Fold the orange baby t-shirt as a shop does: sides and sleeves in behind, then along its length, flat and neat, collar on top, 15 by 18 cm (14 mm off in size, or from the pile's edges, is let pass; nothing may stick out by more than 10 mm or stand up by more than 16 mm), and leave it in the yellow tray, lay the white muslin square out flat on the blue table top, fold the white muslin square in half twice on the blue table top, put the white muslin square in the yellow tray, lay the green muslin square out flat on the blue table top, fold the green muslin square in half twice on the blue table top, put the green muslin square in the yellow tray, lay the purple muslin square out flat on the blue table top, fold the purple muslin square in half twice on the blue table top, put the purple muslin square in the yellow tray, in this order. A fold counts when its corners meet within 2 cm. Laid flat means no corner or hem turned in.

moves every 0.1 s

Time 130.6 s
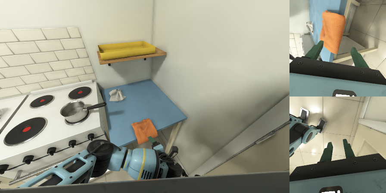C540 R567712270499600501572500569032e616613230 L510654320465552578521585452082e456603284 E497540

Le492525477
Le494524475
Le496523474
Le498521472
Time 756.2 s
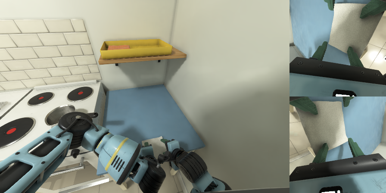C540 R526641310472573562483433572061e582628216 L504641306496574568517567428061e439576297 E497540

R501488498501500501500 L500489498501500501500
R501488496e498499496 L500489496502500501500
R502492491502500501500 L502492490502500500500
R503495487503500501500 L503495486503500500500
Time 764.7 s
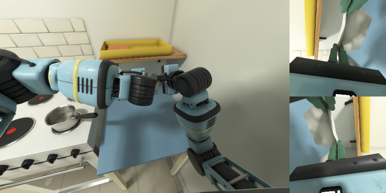C540 R516556356466540585491409540003e558605284 L493556352490540591509592461006e422526298 E497540

R498457511505500501500e493473522 L498458512505500501500
R499459510505500501500e494473521 L498459511504500501500
R499461510503500501500e494473520 L499460510503500501500
R499461509502500501500e493471519 L499461509503500500500
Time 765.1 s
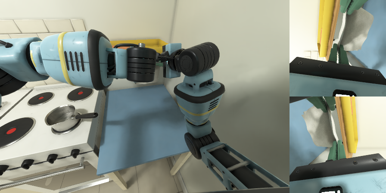C540 R515538361466535587492407535003e555593293 L492538357490535593508594466006e422518295 E497540

R499462507502500501500 L500462508502500500500
R500465506 L499465507
R500466505 L500466505
R500467504 L500468505501501500500
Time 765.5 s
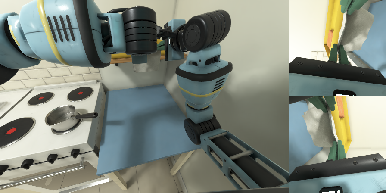C540 R515523363465534587493406534003e553580300 L492524359490534593508594467006e422512293 E497540

R500469504 L500470505501502500500
R500471503 L500471504e501487494
R500474503e495477506 L500473504500501499500e502488494
R501475502e495478506 L502475503500502499500e502489494
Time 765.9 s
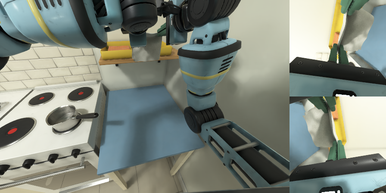C540 R515512365465534587493406534003e551568304 L492512362492534594508594467006e423507291 E497540

R501481503499499501500e497483506 L501482503
R501475502501499501500e498479504 L501475502501502500500
R501482501 L501482502
R500485501 L500485502501501499500
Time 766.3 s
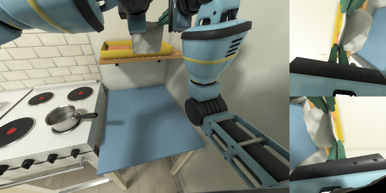C540 R516503366464534587493406533003e550560306 L493503362494534594507594467006e424504289 E497540

R500491501 L500491501
L499497500500501500500
L500500500
L500500500500500500500
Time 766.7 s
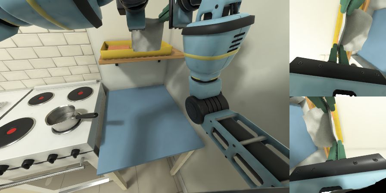C540 R516501366464534587493406533003e550558306 L492502362495534594507594467006e424504289 E497540

hold
hold
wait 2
B506497501
B519493502
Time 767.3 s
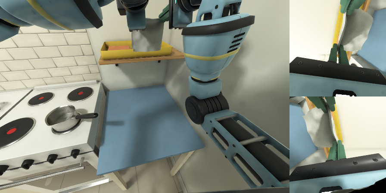C540 R516501366464533587493406533003e550558307 L492502362495533594507594467006e424504290 E497540

B534487503
B545482504
B551480505
B551480505
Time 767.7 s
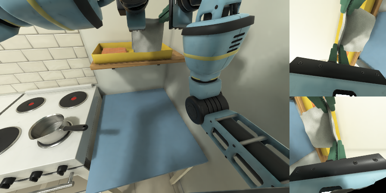C540 R516502366464534587493406534003e549558303 L492502362495534594507594467006e423504285 E497540

B545483505
B533487504
B518493502
hold
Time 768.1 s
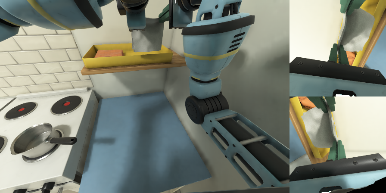C540 R516502366464534587493406534003e550558305 L492502362495534594507594466006e424503287 E497540

hold
hold
R500500500
hold
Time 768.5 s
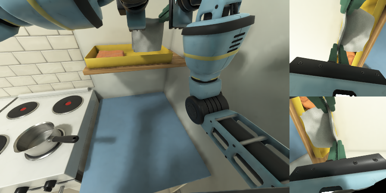C540 R516501366464534587493406533003e550558306 L493502362495534594507594467006e424504289 E497540

hold
hold
hold
hold
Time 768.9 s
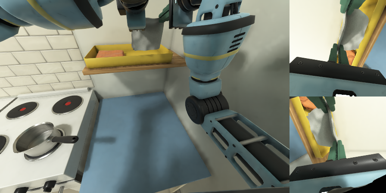C540 R516501366464534587493406533003e550558306 L492502362495533594507594467006e424504289 E497540

hold
hold
hold
hold
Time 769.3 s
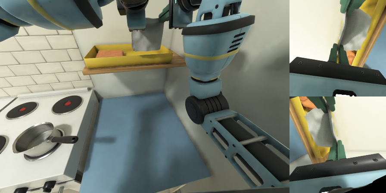C540 R516501366464534587493406533003e550558306 L492502362495534594507594467006e424504289 E497540

hold
hold
hold
hold
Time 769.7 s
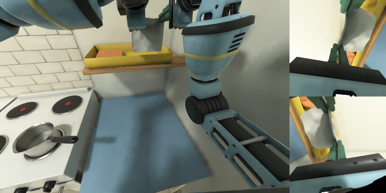C540 R516501366464534587493406533003e550558306 L492502362495534594507594467006e424504289 E497540

hold
hold
hold
hold
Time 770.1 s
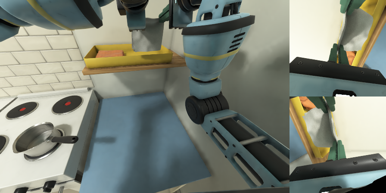C540 R516501366464534587493406533003e550558306 L492502362495534594507594467006e424504289 E497540

hold
hold
hold
hold
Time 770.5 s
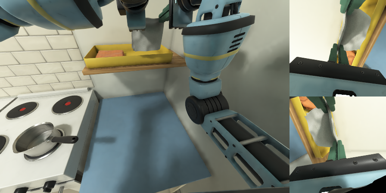C540 R516501366464534587493406533003e550558306 L492502362495534594507594467006e424504289 E497540

hold
hold
hold
hold
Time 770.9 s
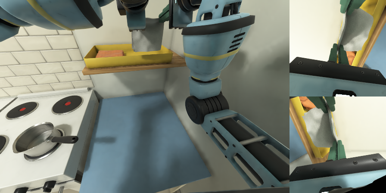C540 R516501366464534587493406533003e550558306 L492502362495534594507594467006e424504289 E497540

hold
hold
hold
hold
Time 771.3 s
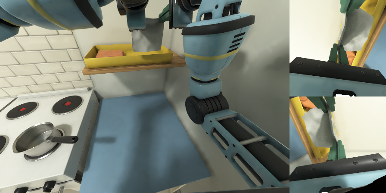C540 R516501366464534587493406533003e550558306 L492502362495534594507594467006e424504289 E497540

hold
hold
hold
hold
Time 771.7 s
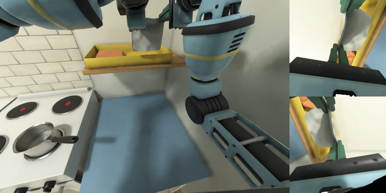C540 R516501366464534587493406533003e550558306 L492502362495534594507594467006e424504289 E497540

hold
hold
hold
R500500501 L500500501
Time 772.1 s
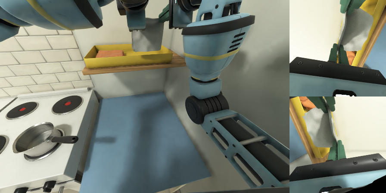C540 R516501366464534587493406533003e550558306 L492502362495534594507594467006e424504289 E497540

R499500506 L499500506
R498500512501500500500 L497500512501500500500
R496501518 L496501518
R495501521502500501500 L495501522502500501500
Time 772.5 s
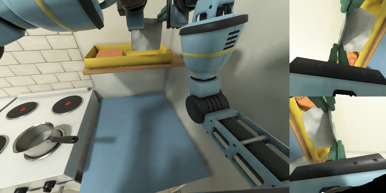C540 R515502370464533587493406533003e550557306 L491502367495533594507594468006e424505290 E497540

R495501524503500501500 L496500524502500501500
R495502527 L495501526502500501500
R494502530503500501500 L494501529503500500500
R493503532504500501500 L493502532504500500500
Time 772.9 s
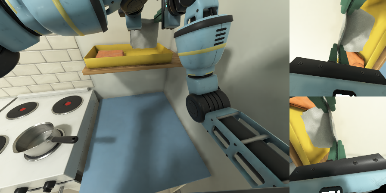C540 R512502382464530588494405530003e550556307 L489502378495530595506595471006e427508292 E497540

R493504533505500501500 L493504534504500501500e508508505
R493504534505500501500 L493505535505500501500e509507505
R493506535506500501500 L493506535506500501500
R493507536506500501500 L492508535506500501500
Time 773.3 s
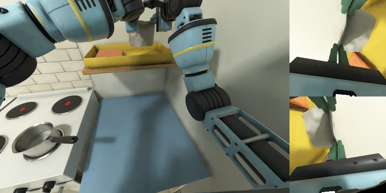C540 R509504396463524590495403523003e549554307 L486504393494523597505597477006e431512294 E497540

R493507535506500501500 L493508534506500501500
R493509534505501501500 L493509534505500501500
R493511533505501501500 L494511533505500501495
R493511532505500501500 L494512532504500501500
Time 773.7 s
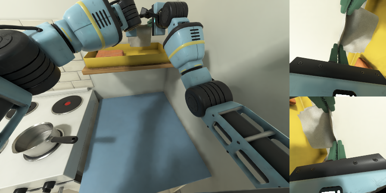C540 R506507412464516592496401516003e547549306 L483507408494516599503599484004e438518297 E497540

R494513529504500501500 L495513529503501501500
R496513524503500501500 L495513524503501501500
R497515516 L496515516502500500500
R498516510 L498516510
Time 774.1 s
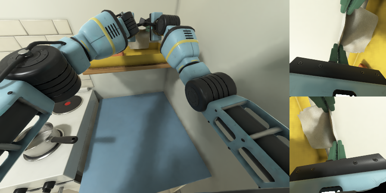C540 R504514422463512592498401512003e545542306 L481514419494512599502599488004e448525298 E497540

R498517507 L499517507
R499515505 L499515505
R499510502 L500510502
L500503500
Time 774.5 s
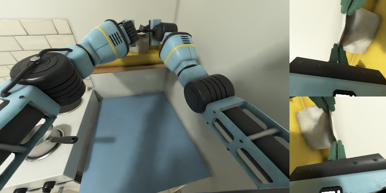C540 R504519424463512592498401512003e545543306 L481519420494512599503599488004e449528299 E497540

hold
R500500500
hold
hold
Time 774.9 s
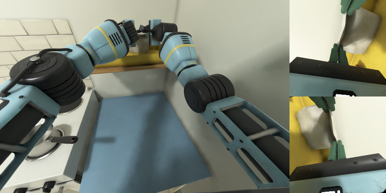C540 R504519424463512592498401512003e545543306 L481519420494512599503599488004e449528299 E497540

hold
hold
hold
R501502497497500499500 L501502497497500500500
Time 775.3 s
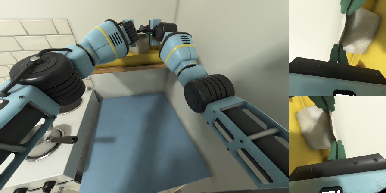C540 R504519424463512592498401512003e545543306 L481519420494512599503599488004e449528299 E497540

R502505493494500499500 L502505493494500499500
R503507489492500498500 L502507489492500498500
R503510487490500498500 L502509487490500498500
R503510485488500498500 L503509485488500498500e493491498
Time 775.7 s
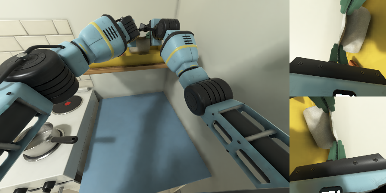C540 R505523419464525590495403525003e546547306 L482523416494526597505597475004e445527299 E497540

R504511484486500497500 L503510484486500497500
R504511482485500497500 L503511482485500497500
R504515482484500497500 L504517482484500497500
R503515482483500496500 L504515482484500496500
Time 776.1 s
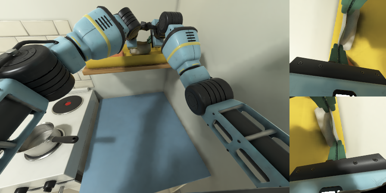C540 R506529412466546582491412546003e547547306 L483529409496546589509588454004e443525299 E497540

R503514482483500496500 L504515482483500496500
R503515482483500497500 L503515482483500497500
R503516483484500497500 L503516483483500497500
R503516485485500497500 L504516484484500497500
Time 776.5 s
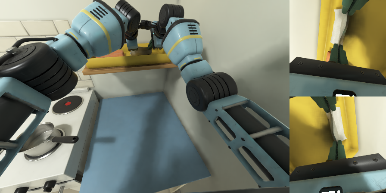C540 R508536405469566568487426566003e546542306 L485535401499567575513574434004e445524299 E497540

R503515486486500497500 L504516485486500497500
R503515487487499497500 L503515487487499497500
R502514488488499497500 L501514488488499498500
R502513489490500498500 L502513490491500498500
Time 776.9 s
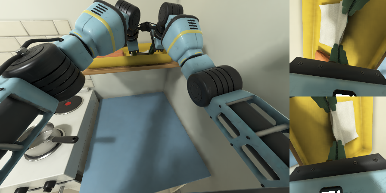C540 R509541400471578556484438577003e545537306 L486541396501578562516561423004e450524298 E497540

R502510491493500499500 L502511492493500499500
R501507495496500499500 L500507495495500499500
hold
hold
